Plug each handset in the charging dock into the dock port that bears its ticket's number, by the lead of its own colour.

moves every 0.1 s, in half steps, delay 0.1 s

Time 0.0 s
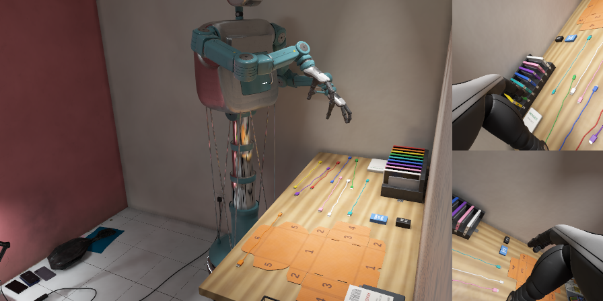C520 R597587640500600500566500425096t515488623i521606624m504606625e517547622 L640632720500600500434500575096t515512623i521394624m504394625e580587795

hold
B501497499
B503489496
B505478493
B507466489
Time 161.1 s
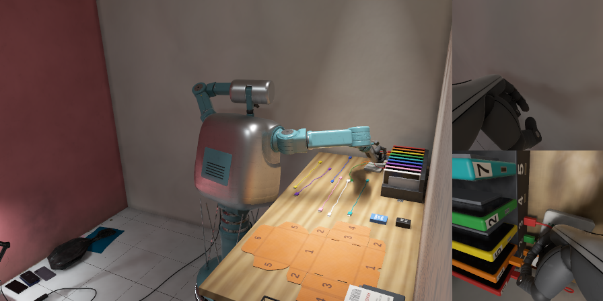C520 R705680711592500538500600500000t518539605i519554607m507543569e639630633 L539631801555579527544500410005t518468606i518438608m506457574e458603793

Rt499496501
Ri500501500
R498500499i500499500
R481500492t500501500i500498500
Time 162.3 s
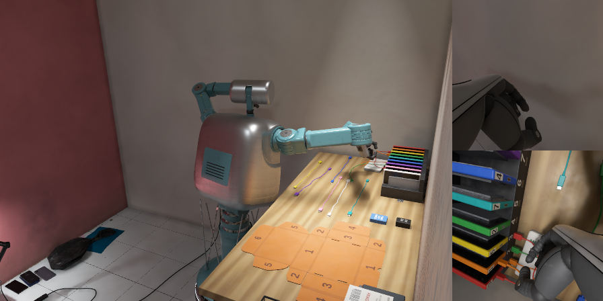C520 R688670704585524547490594468002t517535607i518560608m506543574e636621625 L539631801555579527544500410005t518468606i518438608m506457574e458603793

R487458495444478516500
R487458495442478512500e497454544
R485458494441478509500e495454547
R485458494443478506500e493456551
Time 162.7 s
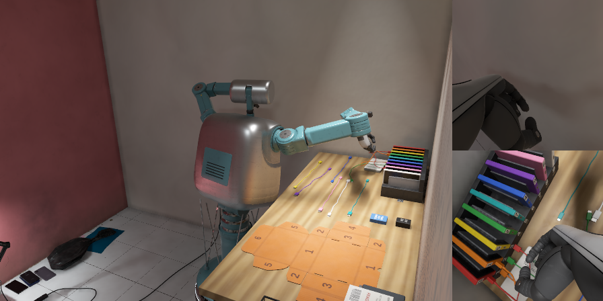C520 R685663703575548545490575435002t517535607i518560608m506543574e636615630 L539631801555579527544500410005t518468606i518438608m506457574e458603793

R488460493442480503500
R488458493441480500500
R485458494443478497500
R485458494444478495500
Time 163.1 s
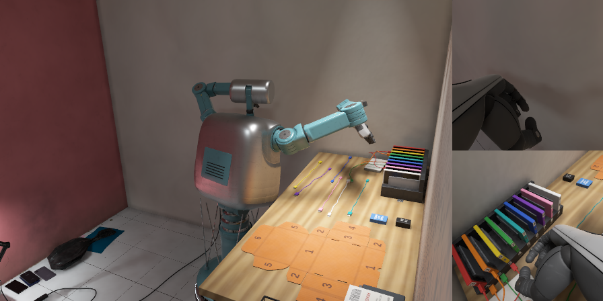C520 R681655700568566531502541409002t517535607i518560608m506543574e634606641 L539631801555579527544500410005t518468606i518438608m506457574e458602793

R485458494447480492500
R485460494455484492500
R485460494464486492500
R485458494474490493500
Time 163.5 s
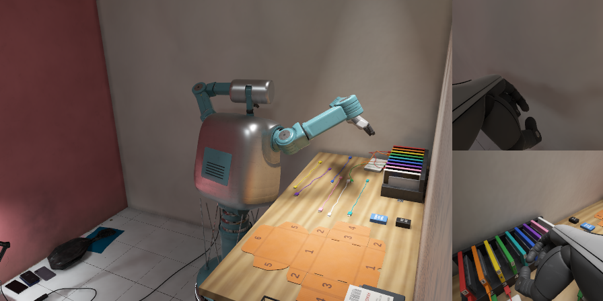C520 R678646699569571515516506401002t517535607i518560608m506543574e631600648 L539631801555579527544500410005t518468606i518438608m506457574e458602793

R486458493485496494500
R491474495494498499500
hold
R500500500500500500500
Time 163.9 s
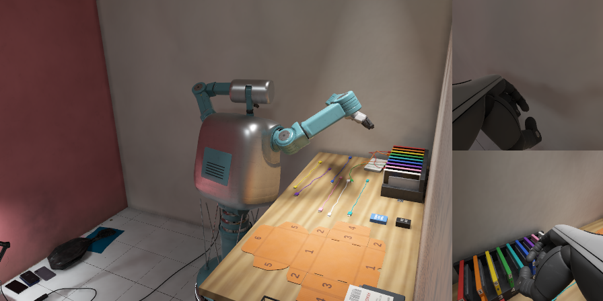C520 R676639697570571511520496402002t517535607i518560608m506543574e629596648 L539631801555579527544500410005t518468606i518438608m506457574e458602793

hold
R500500500 B500500499
B500500495
B499500487
B499500478
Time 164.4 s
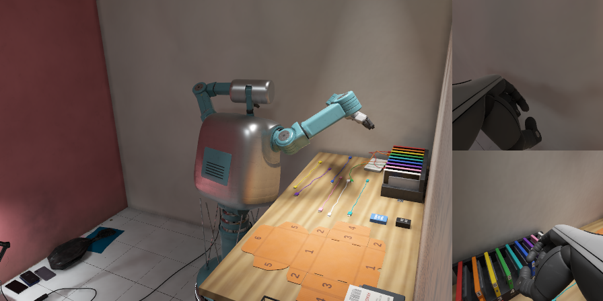C520 R676639695570571510519496402002t517535607i518560608m506543574e629596647 L541631801555579526543500410005t518468606i518438608m506457574e459602793

B499499469
B499499460
B499499452
B499499444
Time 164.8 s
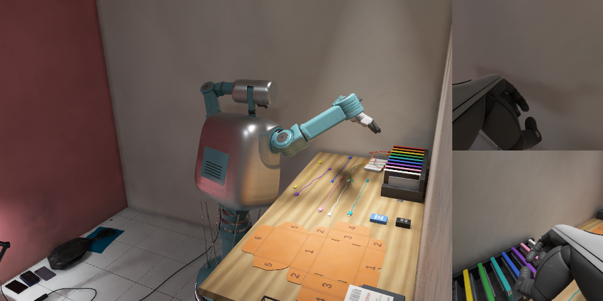C520 R678640676571571503508496400002t517535607i518560608m506543574e627596635 L555631795558579520534500406005t518468606i518438608m506457574e471602796

B498498438
B498498433
B498498429
B498499425
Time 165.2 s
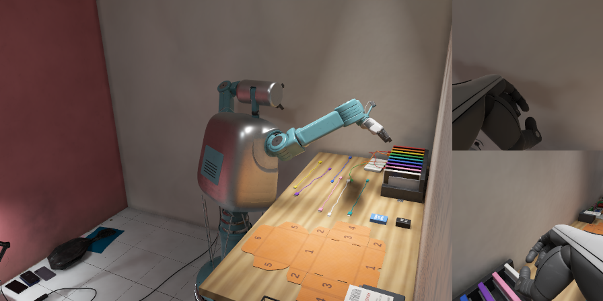C520 R677639640570571489489496401002t517535607i518560608m506543574e619596611 L580631781560579509514500401005t518468606i518438608m506457574e496602798

B498498422
B498498421
B498498421
B498498421
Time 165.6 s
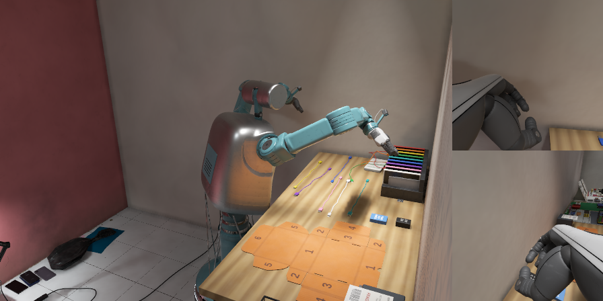C520 R666640597565571473465496406002t517535607i518560608m506543574e603596583 L605631757561579494490500400005t518468606i518438608m506457574e528602793

B498498423
B497498427
B498498431
B498499435
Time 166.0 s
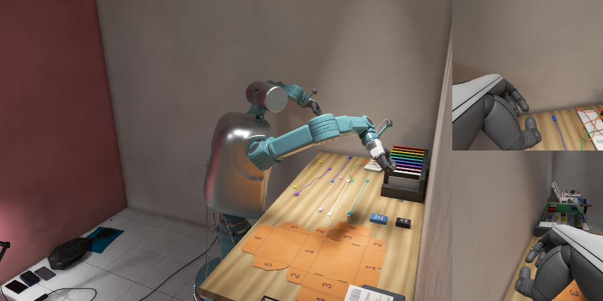C520 R646640558557571458445496417002t517535607i518560608m506543574e581596559 L624631729558579480468500405005t518468606i518438608m506457574e558602782

B498499441
B499499448
B499499456
B499499464
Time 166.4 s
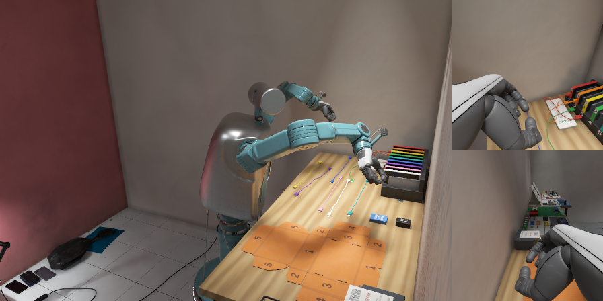C520 R625639534549571449431496428002t517535607i518560608m506543574e561596545 L633631705553579470452500413005t518468606i518438608m506457574e578602768

B499499473
B500499482
B500500491
hold
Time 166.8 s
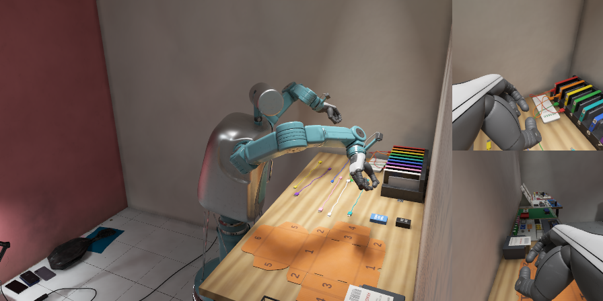C520 R615639524545571445426496433002t517535607i518560608m506543574e550596540 L636631694551579466445500416005t518468606i518438608m506457574e587602760

hold
hold
hold
L508514511500498500500t500504500i500497500
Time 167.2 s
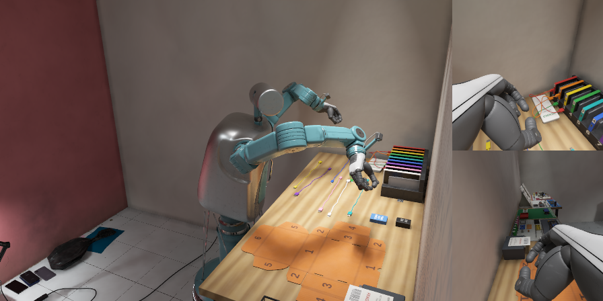C520 R615639524545571445426496433002t517535607i518560608m506543574e549596540 L636631695551579466445500416005t518468606i518438608m506457574e588602760

L513528523500496500500t499506500i499494500
L518538530500486500500t500506501
L522542532500476500500
L524546535500466500500t500501500i500499500
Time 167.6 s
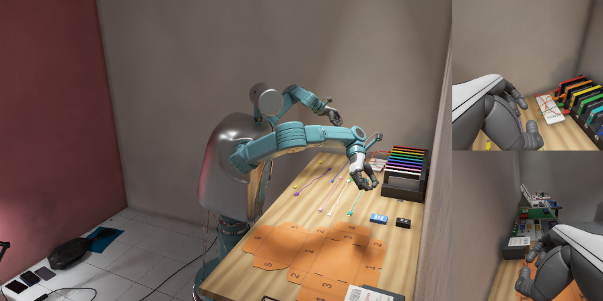C520 R615639524545571445426496433002t517535607i518560608m506543574e549596540 L639637700553579470451499413014t517473606i517433608m506457574e588606762

L525550538500456500500
L527552539500450500500e526492468
L529554540500446500500e523478460
L528552542501444498500e525480457
